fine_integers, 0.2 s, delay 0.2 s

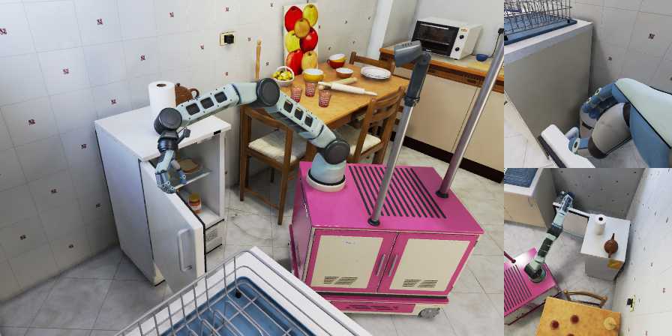R 878 462 942, -52 27 -81, 53 85 -6, 38, tips 12 14 104, 18 64 106, 3 65 105, -10 65 102, -23 67 92. Camera 667 1381 1606, -2 -84 -54, -100 -1 5
87778,46239,94174,-7167,-24182,-1520,3753,1208,1443,10415,1776,6439,10551,321,6472,10509,-1013,6491,10246,-2312,6700,9167

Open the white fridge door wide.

87730,46130,94373,-7169,-24199,-1574,3782,1226,1487,10397,1761,6367,10561,317,6479,10507,-1008,6475,10243,-2349,6621,9202
